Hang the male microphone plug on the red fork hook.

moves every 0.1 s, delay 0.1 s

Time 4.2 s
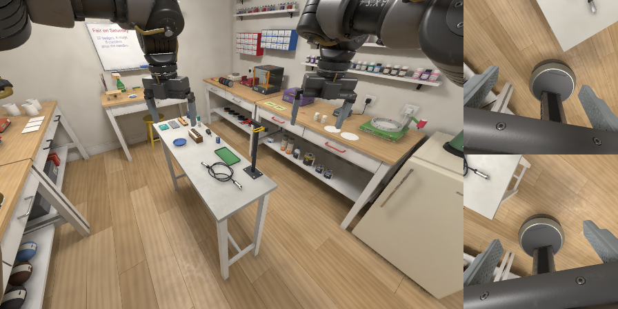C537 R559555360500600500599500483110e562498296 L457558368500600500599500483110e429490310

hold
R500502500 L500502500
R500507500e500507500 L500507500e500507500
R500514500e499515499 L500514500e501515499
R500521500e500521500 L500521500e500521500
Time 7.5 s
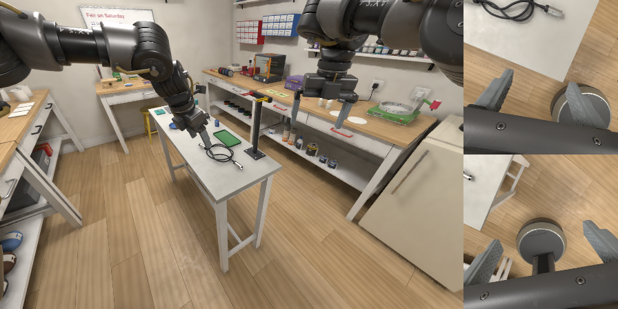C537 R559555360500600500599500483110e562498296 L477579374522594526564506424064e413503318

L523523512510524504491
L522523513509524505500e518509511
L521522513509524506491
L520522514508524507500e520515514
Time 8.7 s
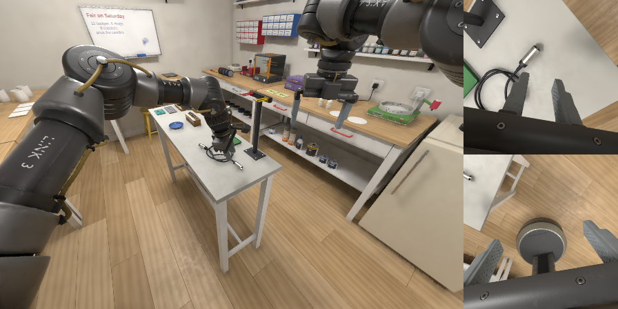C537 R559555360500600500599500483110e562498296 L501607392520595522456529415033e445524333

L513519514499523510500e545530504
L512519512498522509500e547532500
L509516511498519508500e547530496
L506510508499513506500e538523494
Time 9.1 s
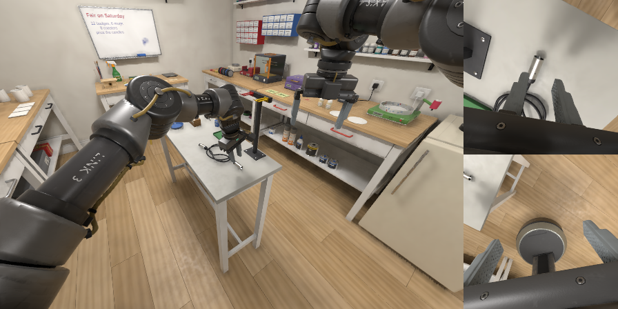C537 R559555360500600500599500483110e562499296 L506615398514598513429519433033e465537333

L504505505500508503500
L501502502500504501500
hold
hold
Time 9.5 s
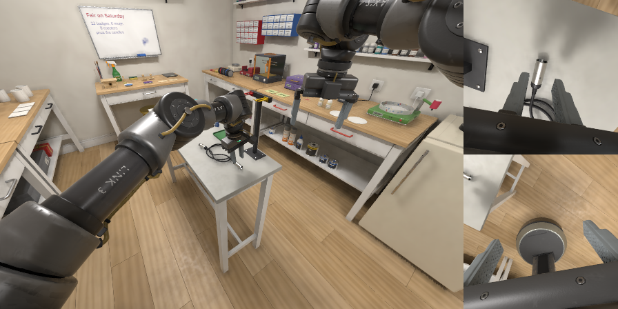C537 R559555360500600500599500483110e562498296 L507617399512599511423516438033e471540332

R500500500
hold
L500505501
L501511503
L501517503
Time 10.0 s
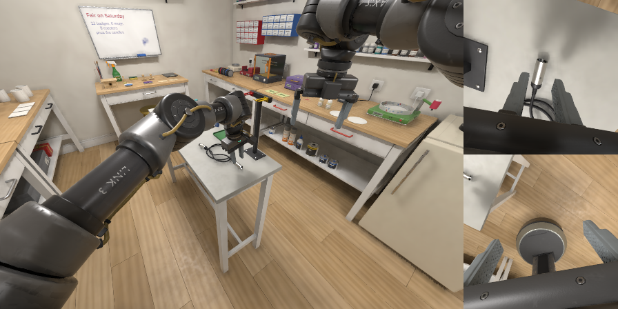C537 R559555360500600500599500483110e562499296 L507619400512599511423516438033e472543332

L502520504
L502519503
L502516502
L501511502
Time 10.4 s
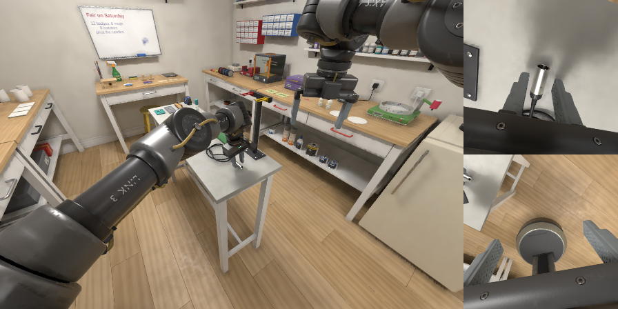C537 R559555360500600500599500483110e562499296 L508627401512599511423516438033e474550332

L501506501
L500503500
hold
hold
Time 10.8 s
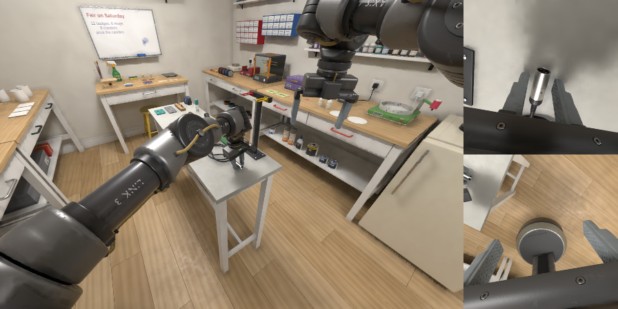C537 R559555360500600500599500483110e562499296 L508629401512599511423516438033e475551332

L500500500500500501468
hold
hold
hold
hold
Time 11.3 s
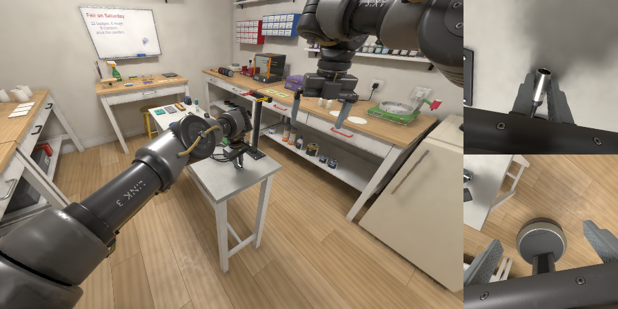C537 R559555360500600500599500483110e562499296 L508629401511599511423516438018e476552331

hold
L500496500500498497500
L501490500500495493500
L501480501501491488500
L501473502501488484500
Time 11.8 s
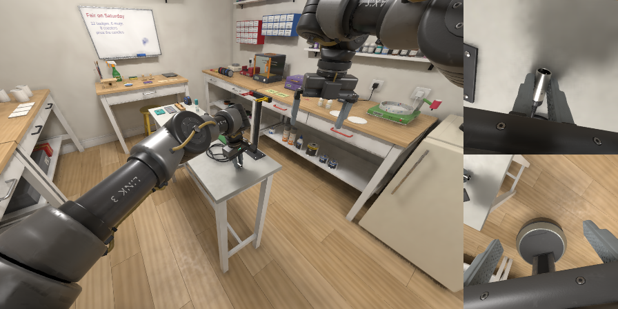C537 R559555360500600500599500483110e562499296 L509626401517598512428521434018e467547334

L501465504501486481500
L501463504500486480500
L500461505500486479500
L500462505500486479500
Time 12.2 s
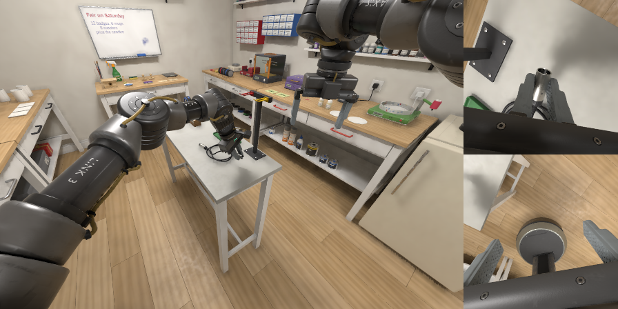C537 R559555360500600500599500483110e562499296 L509612403539590520451539422018e443541337

L498461506500486478500
L498461507500486478500
L497462508500487478500
L497462508500487479500
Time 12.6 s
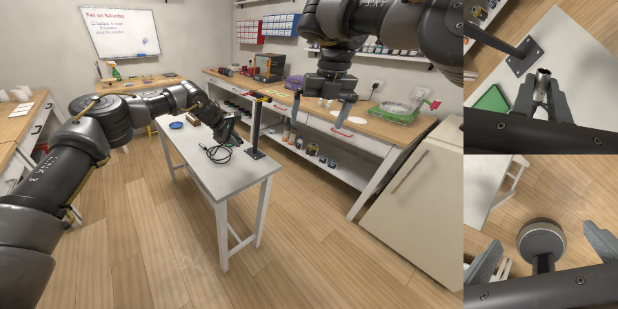C537 R559555360500600500599500483110e562499296 L509595406560573531483550415018e423544336

L496461509499487478500
L496461510499487478500e473511495
L496462511499487478500e477510495
L497462512499488478500
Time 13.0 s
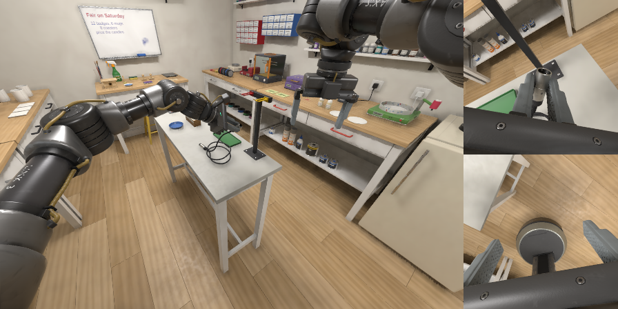C537 R559555360500600500599500483110e562499296 L507578410573552544516550415018e411548334

L497464512498488478500
L497464513497488478500
L497467513497488478500
L498468514497487478500
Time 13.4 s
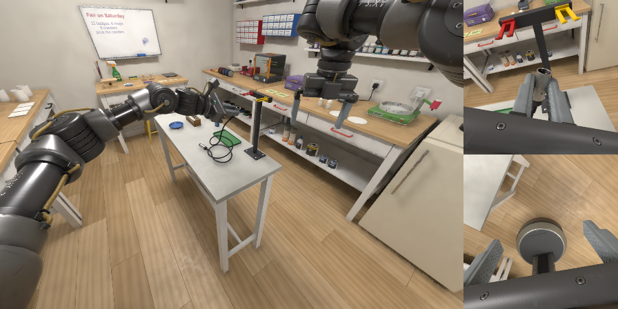C537 R559555360500600500599500483110e562499296 L505563415577529556545536419018e407554333

L499469515496487478500
L501471515496488479500
L502476514496489481500
L502481512496490484500
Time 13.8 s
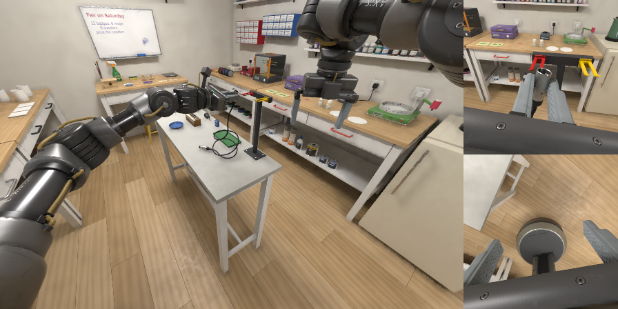C537 R559555360500600500599500483110e562499296 L505550422572509569567514428018e409560334

L502486509497493488500e508505502
L502492505498496493500e504500501
L501496502500498496500
hold
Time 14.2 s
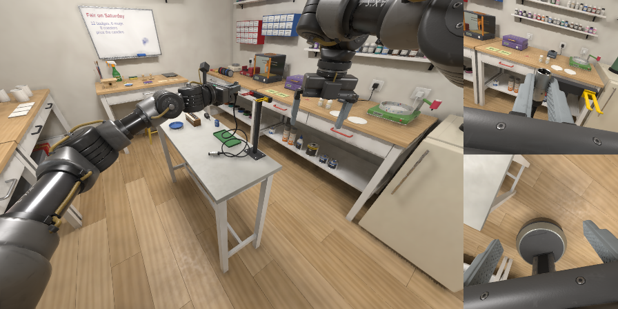C537 R559555360500600500598500483110e562499296 L505545425566502575575500434018e412561335

L500500500
hold
hold
hold
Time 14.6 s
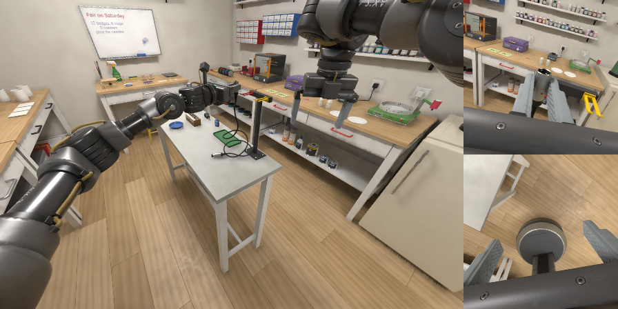C537 R559555360500600500599500483110e562498296 L505545425566501575575500434018e412562335

L503498501499500500500
L506496503
L509496505
L511498506500500501500
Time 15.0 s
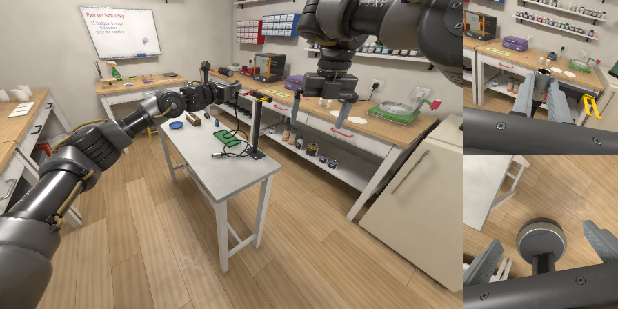C537 R559555360500600500599500483110e562498296 L507544426566501575575499434018e415561336

L512499507
L512499508
L513500509
L514501509
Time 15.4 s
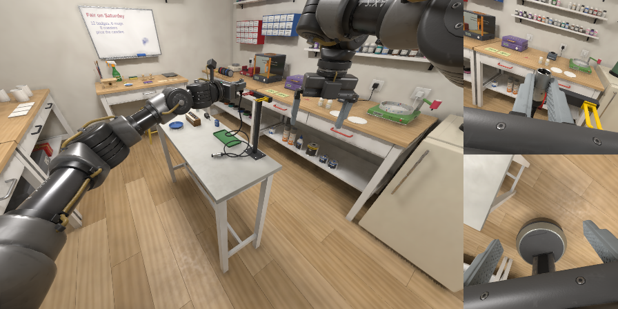C537 R559555360500600500599500483110e562498296 L512544430566502575575500434018e422559337

L514503508
L512505508
L508506505
L504505502
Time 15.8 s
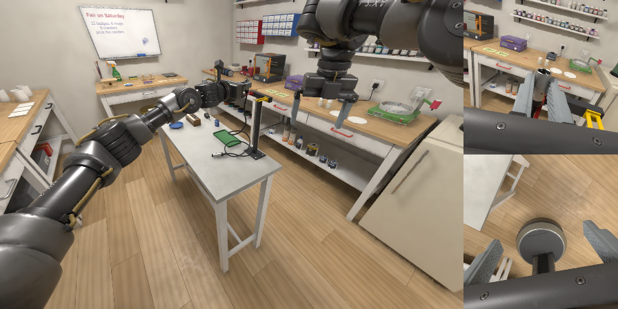C537 R559555360500600500599500483110e562498296 L518546434566502575575500434018e428560338

L500503500
hold
hold
hold
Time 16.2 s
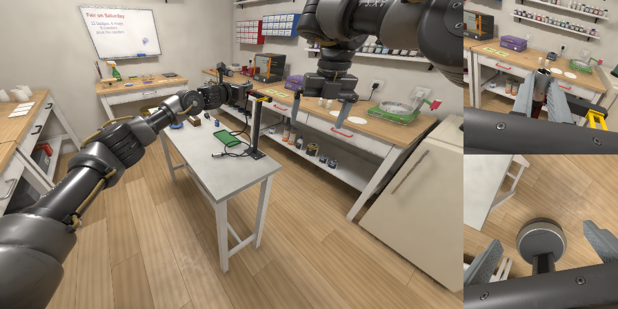C537 R559555360500600500599500483110e562499296 L518547434566502575575500434018e428560338

L500501500499500500528
hold
hold
hold
L500499500
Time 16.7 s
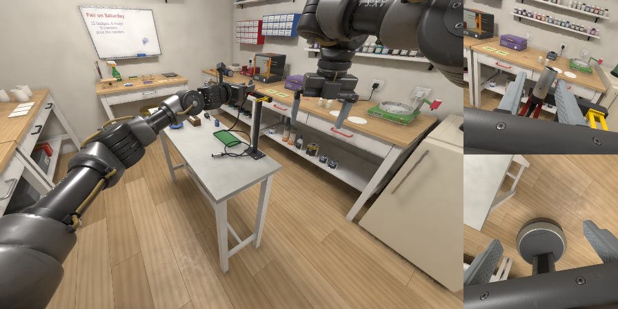C537 R559555360500600500599500483110e562498296 L518547434566502575575499434046e428560338

hold
L497499496
L492499490
L483500482
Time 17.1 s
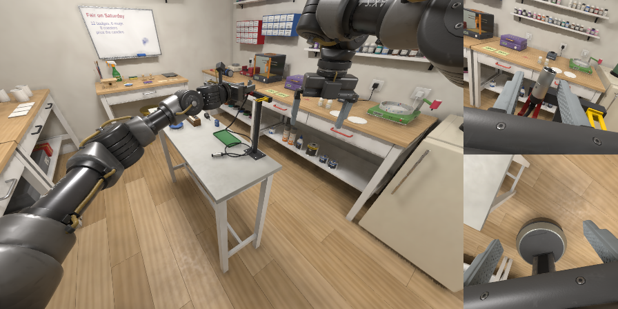C537 R559555360500600500599500483110e562498296 L516547432566502575575499434046e425561338

L475500473e460506492
L470500467e454505489
L469499464e453506486
L473500468e462503487
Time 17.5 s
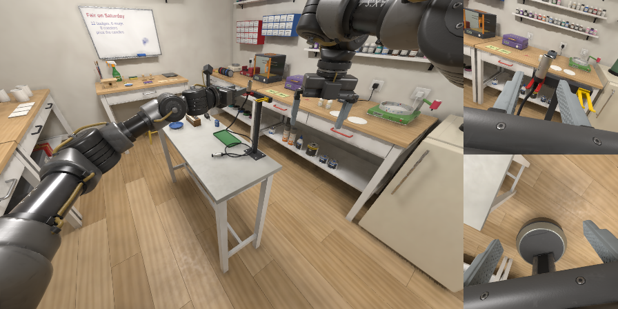C537 R559555360500600500599500483110e562499296 L505547419566502575575499434046e408563333

L481500478
L489501487
L496500495
hold
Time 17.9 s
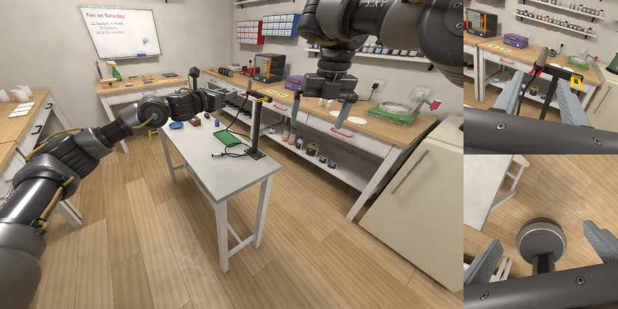C537 R559555360500600500599500483110e562499296 L499547412566502575575499434046e400564330

hold
hold
hold
hold
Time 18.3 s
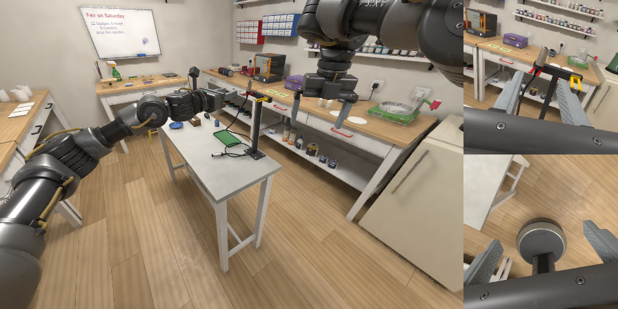C537 R559555360500600500599500483110e562499296 L499547412566502575575499434046e400564330

hold
hold
hold
hold
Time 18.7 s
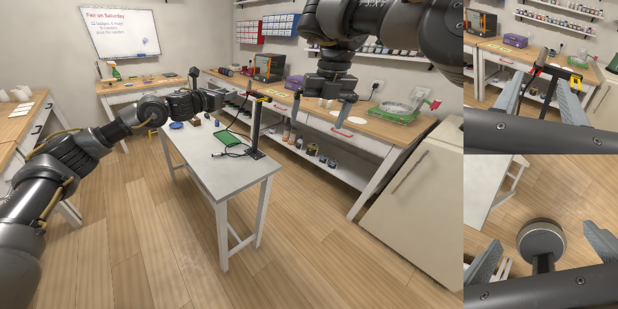C537 R559555360500600500599500483110e562499296 L499547412566502575575499434046e400564330

done
